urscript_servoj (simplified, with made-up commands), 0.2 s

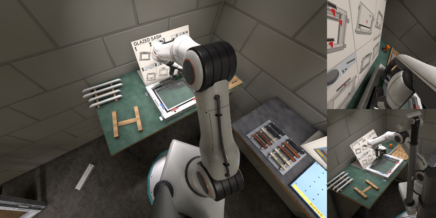R joints -38 37 88 -66 73 84, 641 275 42, -2 -9 -100, 74 -68 4, 18, tips 23 40 154, 24 95 156, 9 64 89, -15 61 80, -31 59 72. Torso joints 470. Base. Camera 4 179 698, 46 15 -87, 32 -95 0
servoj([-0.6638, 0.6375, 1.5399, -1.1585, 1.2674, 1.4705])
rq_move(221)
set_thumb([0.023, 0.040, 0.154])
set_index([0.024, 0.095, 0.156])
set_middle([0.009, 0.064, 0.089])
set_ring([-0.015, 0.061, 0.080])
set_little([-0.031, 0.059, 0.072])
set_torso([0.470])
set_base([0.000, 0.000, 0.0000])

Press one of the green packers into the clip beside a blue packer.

servoj([-0.6652, 0.6458, 1.5331, -1.1617, 1.2737, 1.4644])
rq_move(219)
set_thumb([0.024, 0.039, 0.155])
set_index([0.024, 0.096, 0.156])
set_middle([0.009, 0.064, 0.090])
set_little([-0.030, 0.059, 0.073])
set_base([0.000, 0.000, 0.0001])
